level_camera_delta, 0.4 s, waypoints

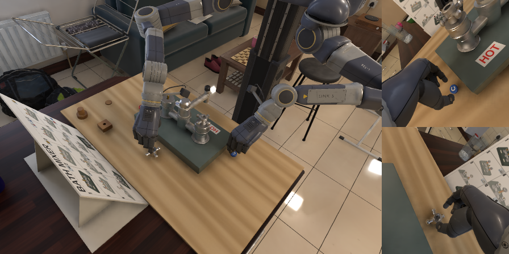R -81 641 512, 0 100 -2, -14 -2 -99, 21, tips 15 21 125, 16 72 126, 6 43 75, -10 40 66, -22 39 60. L 207 652 523, -2 100 -1, 85 2 52, 18, tips 15 -23 125, 15 -70 126, 6 -43 74, -10 -41 66, -22 -39 59. Base. Camera 713, 5 73 68, 100 -7 0

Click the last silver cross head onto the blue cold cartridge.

R497531503500500500501t500500500i500500500m500500500r500501500l500500500 L500500500500500500501t500500500i500500500m500500500r500500499l500500500 B500500500
